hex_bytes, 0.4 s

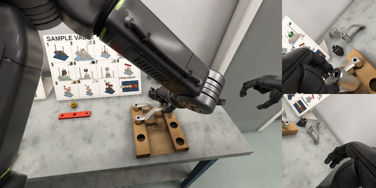R 361 305 293, -7 99 13, -47 -14 87, 44, tips 13 11 104, 20 67 105, 5 68 105, -9 34 55, -18 32 50. L 84 334 287, -12 99 5, 18 7 -98, 14, tips 12 -25 105, 20 -52 106, 5 -51 105, -8 -36 49, -18 -34 44. Base. Camera 1348, 0 69 72, 100 0 0

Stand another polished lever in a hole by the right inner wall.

80B8097FD80080080075B8008008008008008008008008008008008008008008007F37FB801800800800FFF80080080080080080080080080080080080080080080080F75E746
